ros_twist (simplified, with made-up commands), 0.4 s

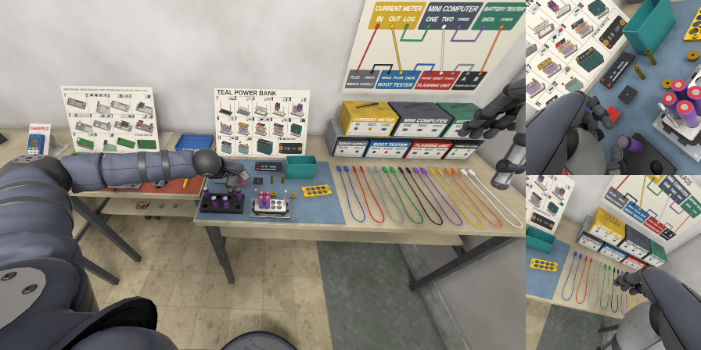R 444 -192 440, 0 0 -100, 100 0 0, 96, tips 15 -12 123, 21 106 124, 4 106 125, -13 107 122, -28 104 102. L 537 276 82, 0 0 -100, -100 5 0, 12, tips 18 -28 106, 18 -66 108, 7 -44 74, -10 -40 66, -21 -39 60. Base. Camera 126 28 620, 66 24 -71, 34 -94 0

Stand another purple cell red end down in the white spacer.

right_twist: {linear: {x: 0.000, y: 0.000, z: 0.000}, angular: {x: 0.00, y: 0.00, z: 0.00}}
right_gripper: {position: 0.096}
right_thumb: {thumb_x: 0.000, thumb_y: 0.000, thumb_z: 0.000}
right_index: {index_x: 0.000, index_y: 0.000, index_z: 0.000}
right_middle: {middle_x: 0.000, middle_y: 0.000, middle_z: 0.000}
right_ring: {ring_x: 0.000, ring_y: 0.000, ring_z: 0.000}
right_little: {little_x: 0.000, little_y: 0.000, little_z: 0.000}
left_twist: {linear: {x: 0.001, y: 0.000, z: -0.029}, angular: {x: 0.00, y: 0.00, z: 0.00}}
left_gripper: {position: 0.013}
left_thumb: {thumb_x: 0.000, thumb_y: 0.000, thumb_z: 0.000}
left_index: {index_x: 0.000, index_y: 0.000, index_z: 0.000}
left_middle: {middle_x: 0.000, middle_y: 0.000, middle_z: 0.000}
left_ring: {ring_x: 0.000, ring_y: 0.000, ring_z: 0.000}
left_little: {little_x: 0.000, little_y: 0.000, little_z: 0.000}
cmd_vel: {linear: {x: 0.000, y: 0.000}, angular: {z: 0.000}}
